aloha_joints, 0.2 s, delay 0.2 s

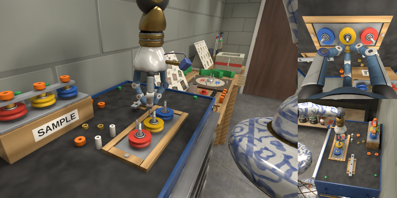R joints 12 24 49 105 -21 61 -15, 445 194 96, 1 0 -100, 50 87 0, 14, tips 0 -14 147, 14 8 146, -12 7 147. Torso joints 575. Base. Camera 234 569 295, 45 -79 -41, -87 -50 1
[0.218, 0.412, 0.861, 1.826, -0.367, 1.059, -0.267, 0.10, 0.000, -0.014, 0.147, 0.014, 0.008, 0.146, -0.012, 0.007, 0.147, 0.575, 0.000, 0.000, 0.000]

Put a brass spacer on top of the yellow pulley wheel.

[0.229, 0.381, 0.874, 1.872, -0.341, 1.043, -0.265, 0.00, 0.000, -0.010, 0.145, 0.010, 0.007, 0.145, -0.008, 0.005, 0.144, 0.575, 0.000, 0.000, 0.000]
